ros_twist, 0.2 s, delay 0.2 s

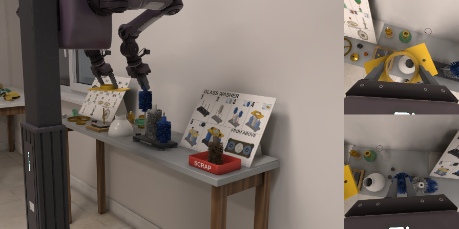R 445 126 1009, 48 9 -87, 19 -98 0, 21. L 386 368 1000, 48 8 -87, 17 -98 0, 93. Base. Camera -641 -1403 1221, 62 76 -18, 77 -63 1

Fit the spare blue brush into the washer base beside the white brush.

right_twist: {linear: {x: -0.003, y: 0.000, z: -0.150}, angular: {x: 0.00, y: 0.00, z: 0.00}}
right_gripper: {position: 0.010}
left_twist: {linear: {x: 0.000, y: 0.000, z: 0.000}, angular: {x: 0.00, y: 0.00, z: 0.00}}
left_gripper: {position: 0.078}
cmd_vel: {linear: {x: 0.000, y: 0.000}, angular: {z: 0.00}}
